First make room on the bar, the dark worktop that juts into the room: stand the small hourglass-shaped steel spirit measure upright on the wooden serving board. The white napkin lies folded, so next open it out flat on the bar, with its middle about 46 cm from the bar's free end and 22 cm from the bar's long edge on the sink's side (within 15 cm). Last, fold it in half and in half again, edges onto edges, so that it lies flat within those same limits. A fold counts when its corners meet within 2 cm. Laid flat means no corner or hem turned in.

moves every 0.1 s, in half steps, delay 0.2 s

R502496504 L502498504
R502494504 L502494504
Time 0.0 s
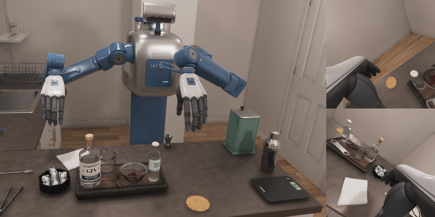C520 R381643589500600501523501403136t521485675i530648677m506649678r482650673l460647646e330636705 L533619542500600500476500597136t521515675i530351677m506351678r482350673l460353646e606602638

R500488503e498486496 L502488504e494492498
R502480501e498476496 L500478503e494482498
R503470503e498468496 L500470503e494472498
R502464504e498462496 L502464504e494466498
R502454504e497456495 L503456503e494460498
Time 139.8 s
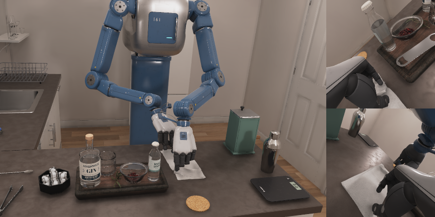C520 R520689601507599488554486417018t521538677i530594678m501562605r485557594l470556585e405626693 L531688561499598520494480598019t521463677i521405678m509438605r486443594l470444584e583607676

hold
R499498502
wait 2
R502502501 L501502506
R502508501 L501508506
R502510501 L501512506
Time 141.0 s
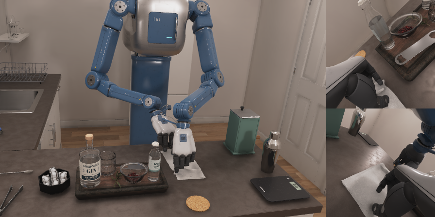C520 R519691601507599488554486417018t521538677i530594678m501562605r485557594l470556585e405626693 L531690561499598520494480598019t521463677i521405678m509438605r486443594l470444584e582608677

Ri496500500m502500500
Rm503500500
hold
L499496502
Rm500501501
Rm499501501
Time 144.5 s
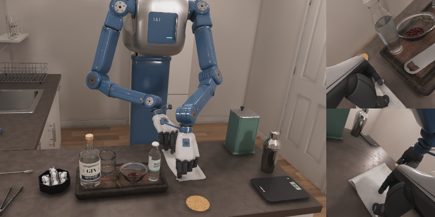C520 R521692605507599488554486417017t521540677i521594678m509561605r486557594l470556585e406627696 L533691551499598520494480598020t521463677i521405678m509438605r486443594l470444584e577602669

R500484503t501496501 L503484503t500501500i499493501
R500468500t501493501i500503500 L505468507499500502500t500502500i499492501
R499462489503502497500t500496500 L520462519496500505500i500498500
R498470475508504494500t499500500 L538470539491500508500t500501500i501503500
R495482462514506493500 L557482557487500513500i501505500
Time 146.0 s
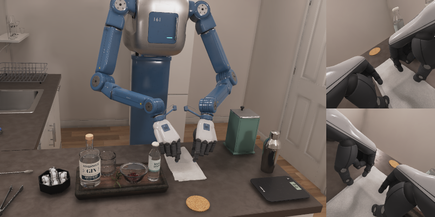C520 R526687577518598507542499409022t521536677i522597678m509561605r486557594l470556585e417623674 L555687583481598497496502600022t521464677i522403678m509438605r486443594l470444584e612615715

L497498500500502500500
R496498502498500499500
R499498502 L500498503500500500500
L500498503
R500498500 L501498498
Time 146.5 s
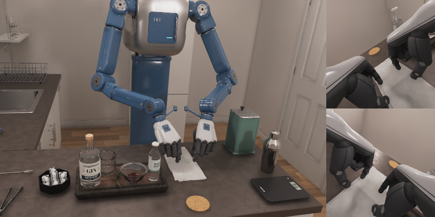C520 R526687577518598506541498409022t521536677i522597678m509561605r486557594l470556585e418623674 L555687583481598497496502600022t521464677i522403678m509438605r486443594l470444584e613615716

R501496480501496506500 L502496481504500501500
R504494457501492511500 L505494463512500502500
R507492435503490515500e536464413 L508492447516500503500
R507494425505488519500e542458405 L510492438516502503500
R508488421505486519500 L511492434519502502500
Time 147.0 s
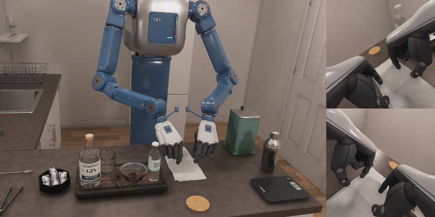C520 R527687571513599507545501411022t521536677i522597678m509561605r486557594l470556585e421621669 L556687578480598502496497600022t521464677i522403678m509438605r486443594l470444584e612613711

R510488428503486518500 L511490436519500502500
R507492435502488517500 L510492444514500501500
R508502447500492513500 L508502452510500500500
R506512461499496507500 L506510464
R505520475 L505516475
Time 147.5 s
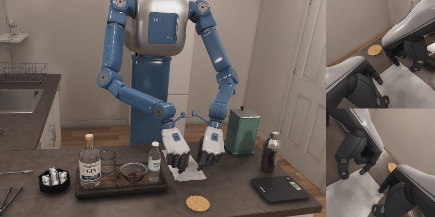C520 R528686551495599512554513417022t521536677i522597678m509561605r486557594l470556585e433610646 L559686562477595519498480598022t521464677i522403678m509438605r486443594l470444584e607606688

R502514488 L503512490
hold
R499496504
hold
L497498503500500500500
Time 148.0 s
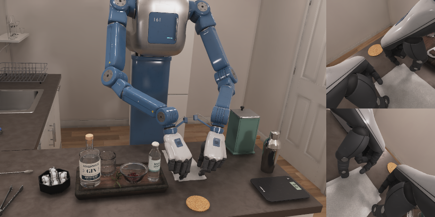C520 R529690546492599512555515417022t521536677i522597678m509561605r486557594l470556585e440606641 L560689557477595520497479598022t521464677i522403678m509438605r486443594l470444584e602603681

hold
R497502500 L500502500
R497508500 L502510501
R497508500 L500510503
R499504502 L497506503
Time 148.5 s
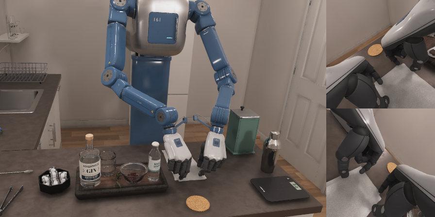C520 R529690546493599512554514417022t521536677i522597678m509561605r486557594l470556585e440606642 L560690557477595520497479598022t521464677i522403678m509438605r486443594l470444584e602603681

R497500503 L497502503
R497500503 Li499499501
hold
R499500502
hold
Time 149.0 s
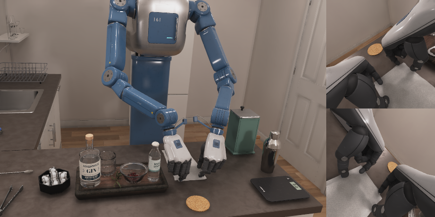C520 R529692546493599512554514417022t521536677i522597678m509561605r486557594l470556585e441606642 L560691557477595519497480598022t521464677i522404678m509438605r486443594l470444584e601604681

hold
L499502504i499498500
R497500503 L503502505
Ri499501500 L508500506
L511500506i499497501
L513500506
L515500507
L515502507
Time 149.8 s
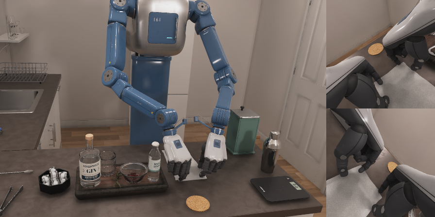C520 R529692545493599512554514417022t521536677i521597678m509561605r486557594l470556585e441606642 L561691557477595519498480598022t521464677i521403678m509438605r486443594l470444584e602604681

L513502506
L511500506
L508500506i500498500
hold
hold
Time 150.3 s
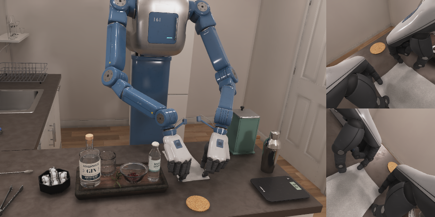C520 R529692546493599512555514417022t521536677i521597678m509561605r486557594l470556585e441606642 L565691558477595519498480598023t521464677i521402679m509438605r486443594l470444584e604603682

Li499499500
R497498503t500504500i500499500 L497498503
R497486503t500506500i500495500 L497490503
R497474503498502499500 L497480503i500500499
R501476506498510493500t500503499i500498499 L494480501503502500500
R502488510496516489500t500506499i500495499m500500498r500500498l500500498 L490488500503504500500i500501500
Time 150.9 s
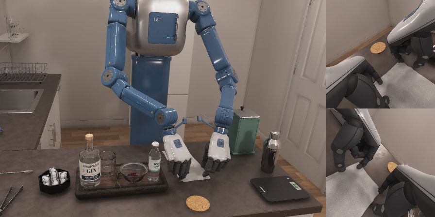C520 R529690546493599511554514417017t521540677i521594678m509561605r486557594l470556585e440606642 L565690558477595520497479598023t521464677i521402678m509438605r486443594l470444584e604603683

R503498513494522485500t500501500i500499500m500501501r500501500l500500499 L486494499503504500500
R503500513493524484500t500504499i500496500m500500499r500500499l500500499 L486496499503504503500
R503504515493524484500t500497500i500500501m500500502r500500501l501500501 L486496499503504503500
R504502514493522484500t500498500 L490498500503504500500
R504508511493514489500 L493502499
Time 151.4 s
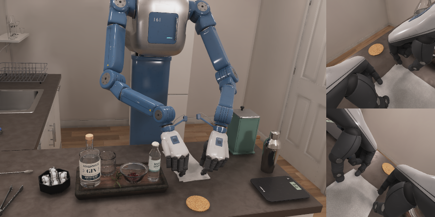C520 R530688547506600507540504408010t522545676i522590678m509562604r486557593l469556584e437612649 L563688557477594523501477597023t521464677i521402678m509438605r486443594l470444584e603602680

R502514507497508495500 L494506501502502501500
R502510504
hold
hold
hold
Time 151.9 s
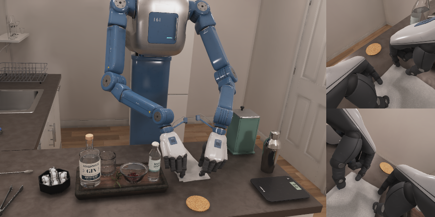C520 R532691549514599502531498405013t521542676i522591679m509561606r486557594l470556585e437616656 L561689557477594525503475597023t521464677i521402678m509438605r486443594l470444584e601601678

hold
hold
R497498500
R496498502
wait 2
R499496502
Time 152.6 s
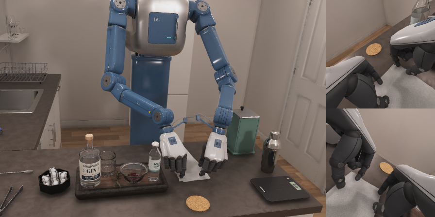C520 R531691549514599502531498405013t521542676i522591679m509561606r486557594l470556585e437616656 L561689557477594525503475597023t521464677i521402678m509438605r486443594l470444584e601601678

hold
R499500502 L497500503
R496506502 L497504503
R496506502 L499506502
R496500502 L499504502
L499502502
R499498502 L500502503
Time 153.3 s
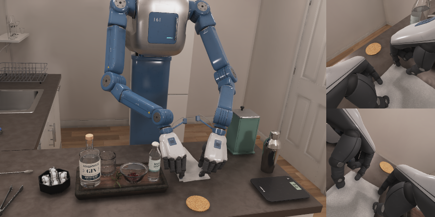C520 R531692549514599502531498405013t521542676i522591679m509561606r486557594l470556585e436616656 L561690557477594525503475597023t521464677i521402678m509438605r486443594l470444584e601601678

L499502504
hold
hold
R499498502
R499502502
hold
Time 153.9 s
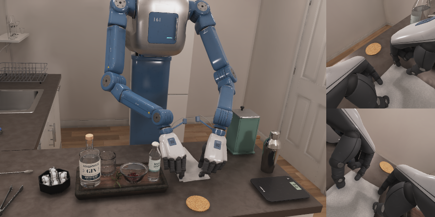C520 R531692548514599502531498405013t521542676i522591679m509561606r486557594l470556585e437616656 L561691557477594524503476597022t521464677i521404678m509438605r486443594l470444584e601602678

R500500503 Li500499500
R497500503
R497500503 Li500498500
hold
Rt500499500
Li499498501
hold
Rt499498501
R500500503
R502500501498500506500
R503502503497502510500
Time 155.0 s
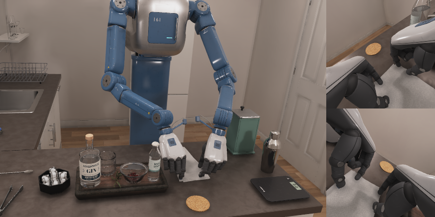C520 R531693549514599503531498405012t522543676i522591679m509561606r486557594l470556585e437616656 L561691557477594524503476597022t521464677i521403678m509438605r486443594l470444584e601602678

R505502504497502513500
R503502505497500513500t500498500
hold
hold
Rt500497501 Li499497500
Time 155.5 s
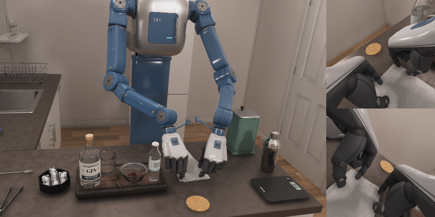C520 R531693549506600501530499405012t521543677i522591679m509561606r486557594l470556585e440616656 L561691557477594524503476597022t521464677i521403678m509438605r486443594l470444584e600602678

hold
Ri499500499
hold
Rt500501500i500497500
Rt500505500i500496500
hold
Rt500506500i500495500
Rt500505500
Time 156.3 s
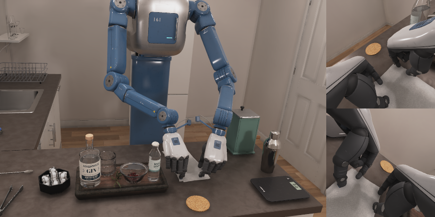C520 R531693549505600501531499405011t521543677i522589678m509561606r486557594l470556585e441616656 L561691557477594524503476597022t521464677i521403678m509438605r486443594l470444584e600602678

Rt500505500i500495500
Rt500505500i501495500
Rt500505500i501495500 Li499497501
Rt500505500i501495500
Rt500505500i500495500
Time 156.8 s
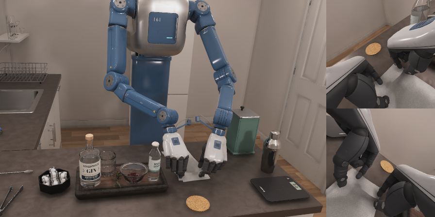C520 R531693549505600501531499405000t521551677i522582678m509561606r486557594l470556585e441616656 L561691557477594524503476597022t521464677i521403678m509438605r486443594l470444584e600602678

Rt500505500i500495500 Li500497501
Rt500505500i501494500
Rt500506500i501493499
Rt500505498i501494498
Rt501510497i502489497m500500497r500500498l500500498
